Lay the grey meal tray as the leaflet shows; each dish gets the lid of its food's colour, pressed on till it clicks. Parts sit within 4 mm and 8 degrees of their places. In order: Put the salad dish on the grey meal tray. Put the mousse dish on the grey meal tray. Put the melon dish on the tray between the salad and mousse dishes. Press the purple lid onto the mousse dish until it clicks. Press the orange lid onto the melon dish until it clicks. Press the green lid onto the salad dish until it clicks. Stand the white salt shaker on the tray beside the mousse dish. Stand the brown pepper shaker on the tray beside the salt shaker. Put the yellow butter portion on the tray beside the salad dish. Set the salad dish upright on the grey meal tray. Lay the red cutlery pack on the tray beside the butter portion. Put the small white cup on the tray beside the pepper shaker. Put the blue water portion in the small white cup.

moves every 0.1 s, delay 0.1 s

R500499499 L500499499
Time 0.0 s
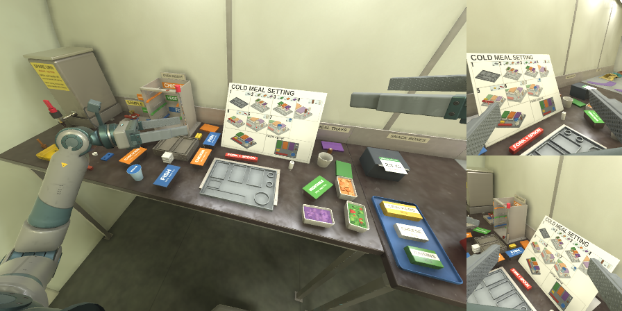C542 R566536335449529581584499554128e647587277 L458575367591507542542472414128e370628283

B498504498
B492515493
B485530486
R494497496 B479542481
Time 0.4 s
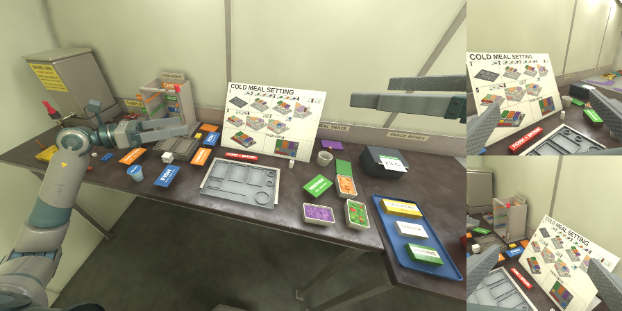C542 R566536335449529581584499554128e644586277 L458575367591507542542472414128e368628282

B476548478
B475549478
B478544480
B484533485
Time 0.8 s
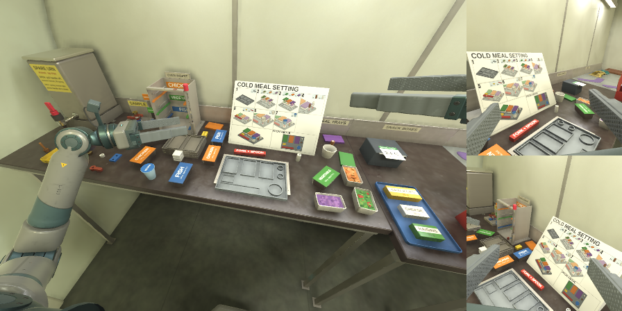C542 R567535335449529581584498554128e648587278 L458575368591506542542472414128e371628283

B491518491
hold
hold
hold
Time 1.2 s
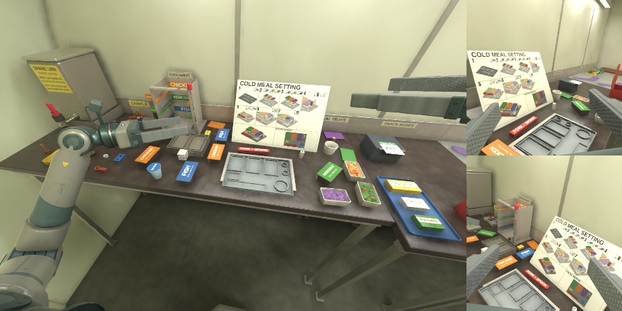C542 R567536335449529581584499553128e647587277 L459575368591507542542472414128e371628283

hold
hold
hold
hold
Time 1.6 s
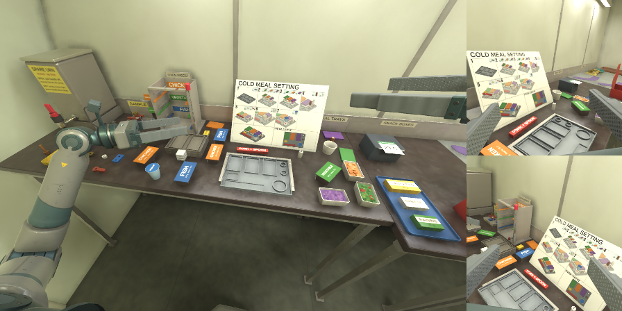C542 R566536335449529581584499554128e647587278 L458575368591507542542472414128e370628283

hold
hold
hold
hold
R509509504498503500460 L505504512498496504474
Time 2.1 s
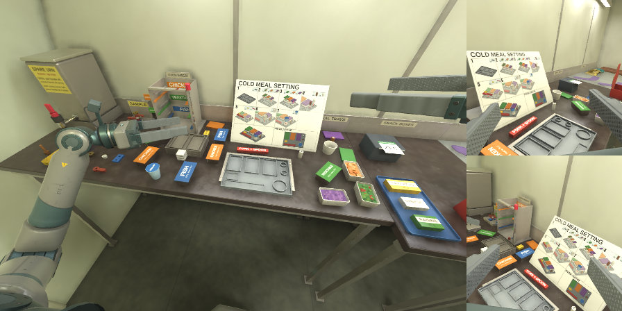C542 R566536335449529581584499554128e647587277 L458575368591507542542472414128e370628283

R519521511495506499460 L512510528495491509500
R533540516491511499469 L521517548492484515500e503474542
R542554518488514499500 L526522562489479519500e516472558
R548566516486518498500 L528525571488476522500e533472571
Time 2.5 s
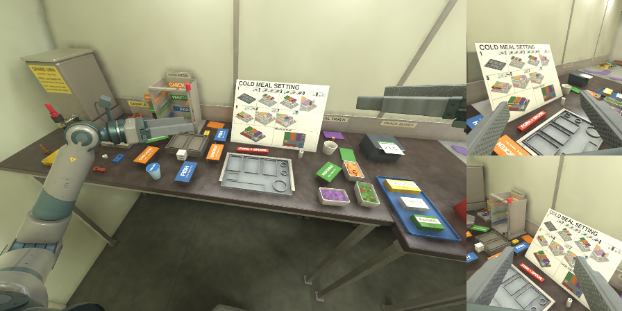C542 R573544339456535583588501547079e649592271 L463579378584519550554472421102e371621294

R549571513485519498500 L528525575488474524500e549471577
R548574508484520497500 L528525575488473525500e562470579
R546575504483521498500 L528524574487473525500e572468576
R544576501482521498500 L527523571487474524500
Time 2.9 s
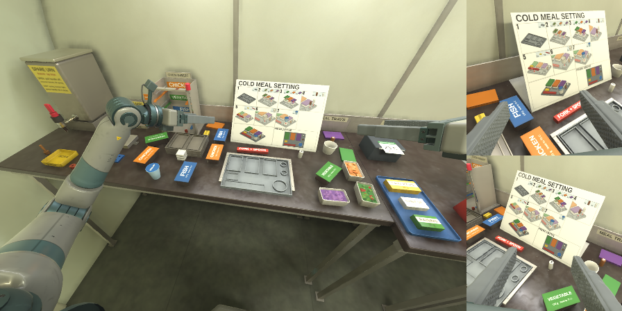C542 R589568344475550583596506526079e651601257 L472589403559547566580480443102e388611319

R543576498482521497500 L525521567488475523500
R542576495482521497500 L520517554491479519500
R541577493483521497500 L515512539493484515500
R538575491483521497500 L508506522
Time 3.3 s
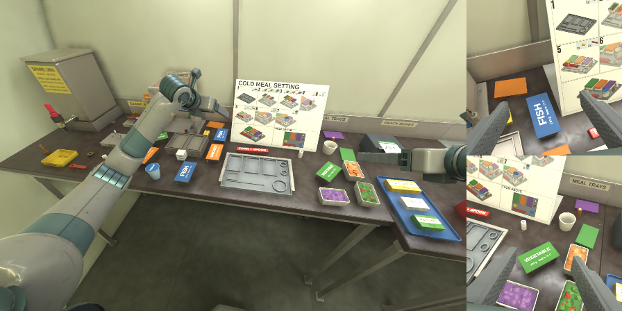C542 R604594344495567574600506501079e650606248 L480596425526567569595495468102e410600336

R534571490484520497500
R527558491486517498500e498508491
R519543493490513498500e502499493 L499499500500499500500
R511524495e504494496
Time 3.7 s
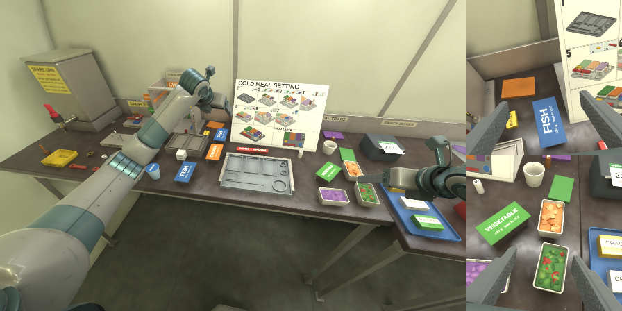C542 R615617341512579560598502479079e650610243 L481597429519570569596500474102e414598338

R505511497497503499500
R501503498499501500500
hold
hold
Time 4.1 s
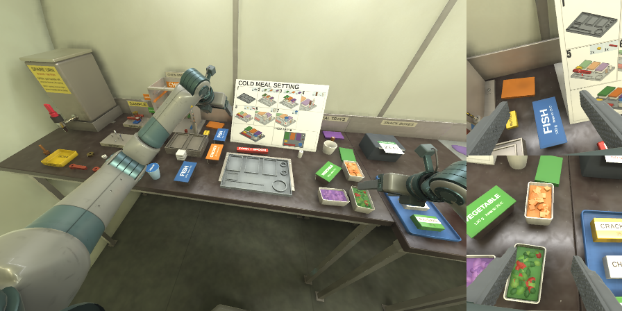C542 R617622340515581557597500474079e651608242 L482597429518570569597500474102e415598338

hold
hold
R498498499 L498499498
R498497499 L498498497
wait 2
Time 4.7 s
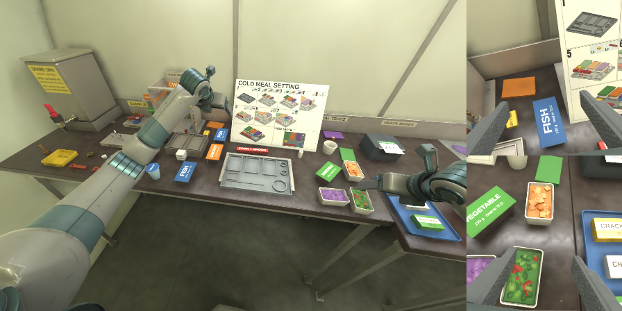C542 R617621340515581557597500474079e651608243 L481597428518570569597500474102e414598338

hold
hold
R488500502500500500483
R479502505e493503519
R478511510e494502518
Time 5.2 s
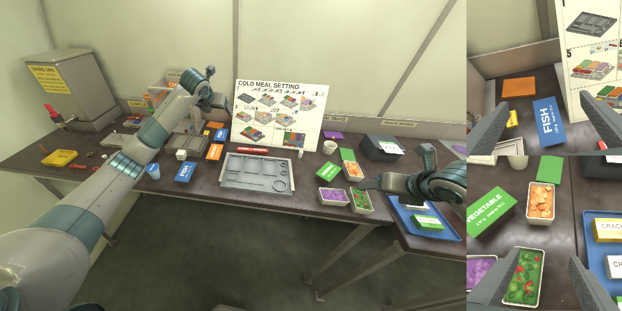C542 R614622341515581557597500474062e650609245 L481597428518570569597500474102e414598338

R485520511e496503509
R493527508
R497526504 L499499499
R499518500
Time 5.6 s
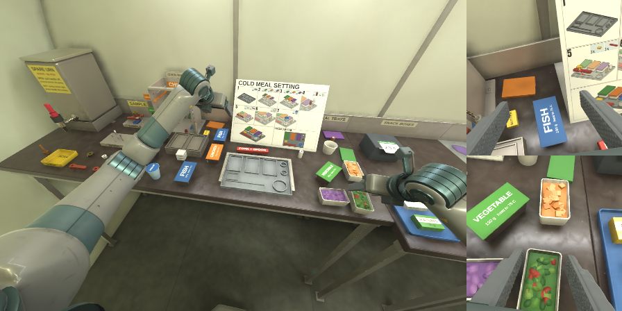C542 R611630344515581557597500474062e649611246 L481597428518570569597500474102e414598338

R499508499500500500489
hold
hold
hold
R500497499500500500496
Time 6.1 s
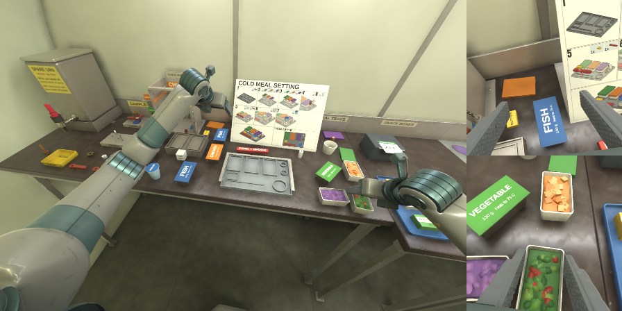C542 R611632344515581557597500474054e648612245 L481597428518570569597500474102e414598338

R500486499
R497471500
R485456506
R470451513500499500500e490485556
R450462522500498500500e486477568
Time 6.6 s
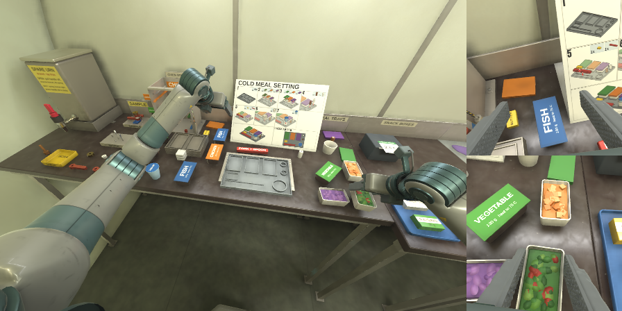C542 R609623345515581557597500474054e647609255 L481597429518570569597500474102e414598338

R437478528e484469571
R428491531500498500500e480466571
R426496531500497500500e475463570
R425498532e472459568
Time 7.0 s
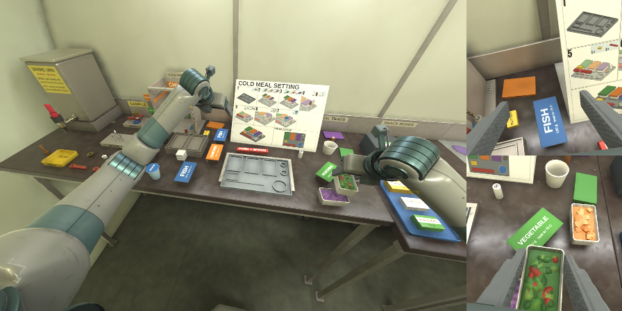C542 R588616354515581557597500475054e641598279 L481597428518570569597500474102e414598338

R424499532500497501500e468454566
R424499532500497501500e461456563
R425499532500497501500e455461559
R425499532500497501500e447470555
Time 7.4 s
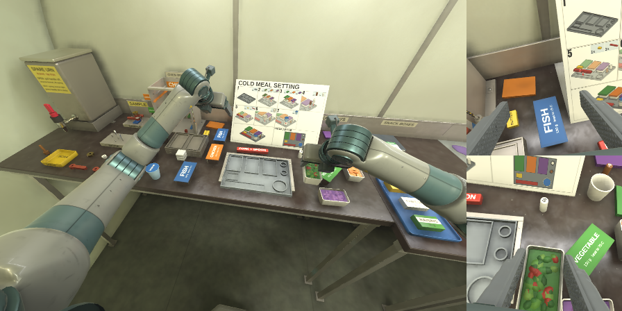C542 R563616365513581557598500478054e628583300 L481597428518570569597500474102e414598338

R425499532e441482550
R424498532500497500500e436486546
R424498532e436483541
R425499532501497500500e434484536
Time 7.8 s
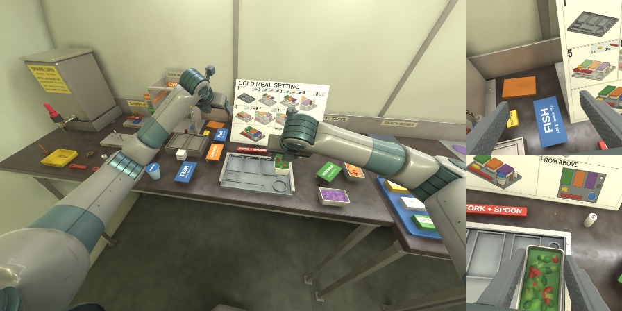C542 R539615376512581557598499481054e607576317 L481597428518570569597500474102e415598338

R425501531501497501500e433490530
R427505530e434498524
R432509529500497501500
R445511523
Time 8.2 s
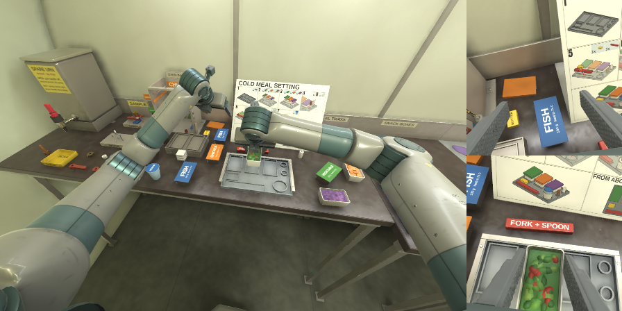C542 R514617387511581557599499483054e585573326 L481597428518570569597500474102e415598338

R460511517
R477508509
hold
hold
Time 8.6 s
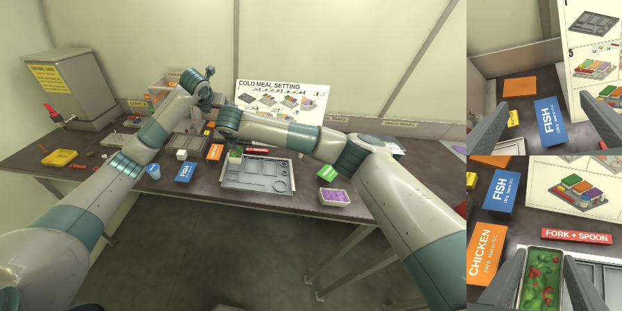C542 R501620393510581558599499484054e575575328 L481597428518570569597500474102e415598338

hold
hold
hold
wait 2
R502499498
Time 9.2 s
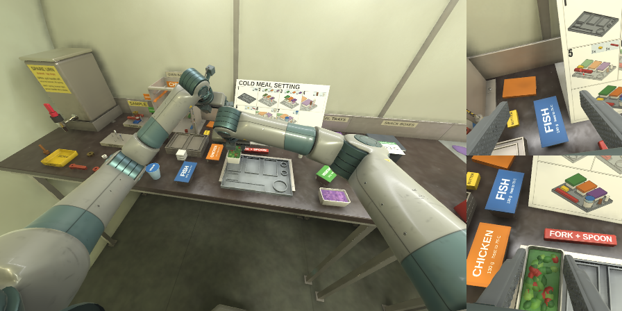C542 R501620393509581558599500485054e574575328 L481597428518570569597500474102e415598338

hold
hold
R502498498
hold
hold
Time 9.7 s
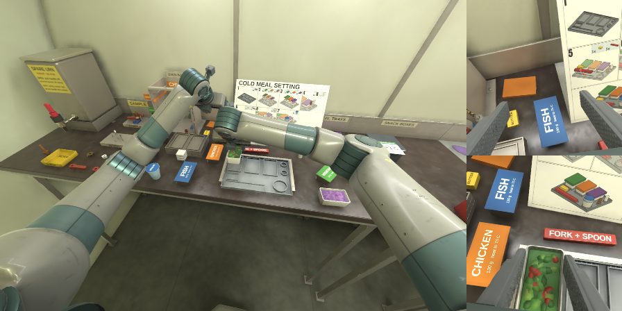C542 R501620393509581558599500485054e575575327 L481597428518570569597500474102e415598338

hold
R502507499
R502514500
R502522500
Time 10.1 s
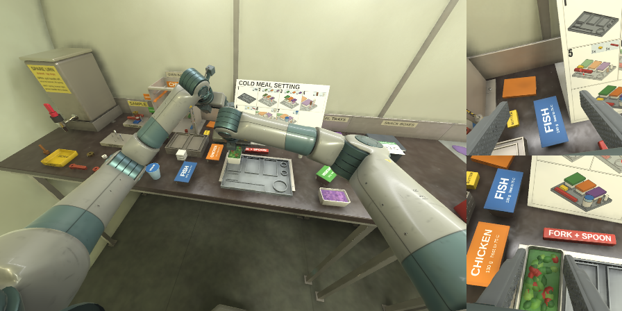C542 R501622393509581558599500485054e575576327 L481597428518570569597500474102e415598338

R502522499
R501520498
R501515498
R501509499
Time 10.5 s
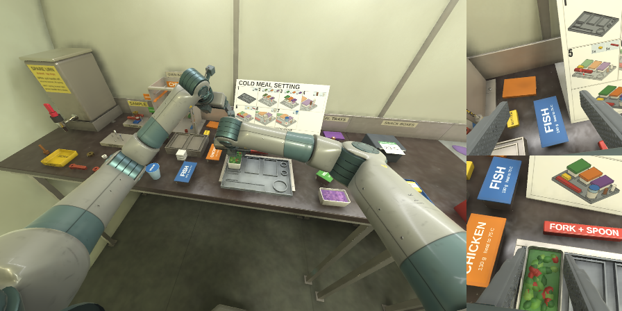C542 R501630393509581558599500485054e575580326 L481597428518570569597500474102e415598338

R501504499500501500510
R501500499500501500507
R501497498
R501485499
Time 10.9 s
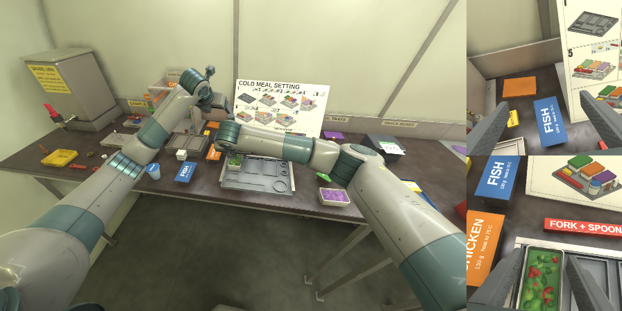C542 R502631393510581557599499484061e575581326 L481597428518570569597500474102e415598338

R504473497501498501500
R517465490501491501500
R534467481502483501517
R551476473502475501500
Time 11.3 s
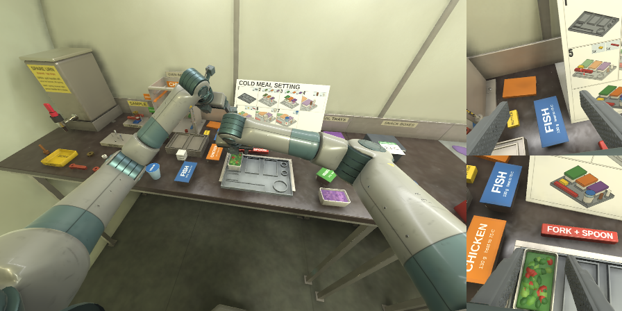C542 R506622391504581559600500492078e584576325 L482597428519570569597500474102e415598337

R560487466502469502500
R565496462502466502500
R566499461502465502500e604499437
R566499460502465502500e598495428
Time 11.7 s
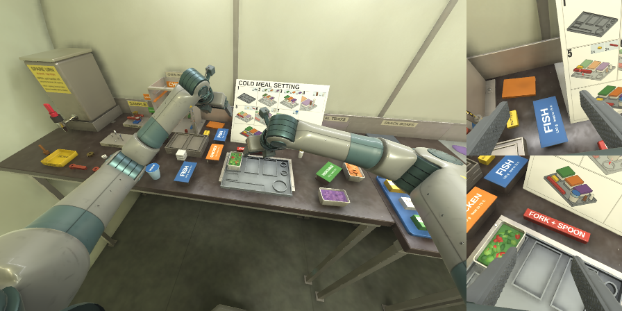C542 R526619380481579558596502529078e617576311 L481597428518570569597500474102e414598338

R565499459502466502500e588491423
R565499459502466502500e577489420
R564500460502467502500e564486422
R561499462502468503500e552485427
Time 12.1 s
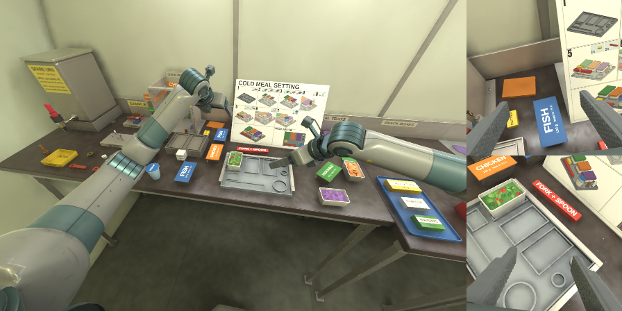C542 R548619367459577548577502563078e644572285 L481597428518570569597500474102e414598338

R559499463502470503500e540487435
R557499464502470502500
R557499465503470502500
R557501464503470502500
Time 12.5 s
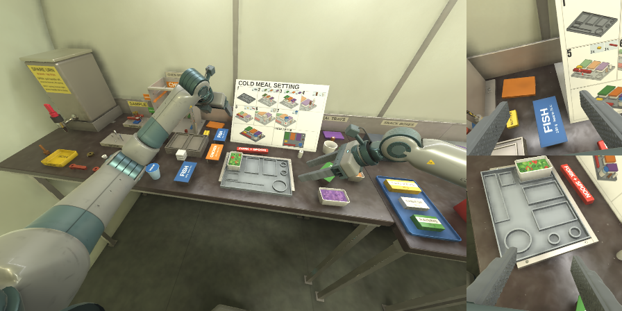C542 R565619357444575535555502584078e655569269 L481597428518570569597500474102e414598338

R558504462502469502500
R556506462502470502500
R546507469502475502500
R532506477502481501500
